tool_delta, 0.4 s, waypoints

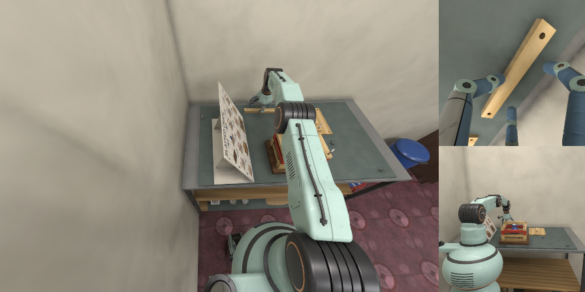R 254 690 728, 0 98 19, 1 -19 98, 75, tips 0 -20 147, 51 29 147, -51 29 147. Base. Camera 737, 0 84 54, 100 0 0

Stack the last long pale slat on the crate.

R499497520500500500499i500500500m500500500 B500500500
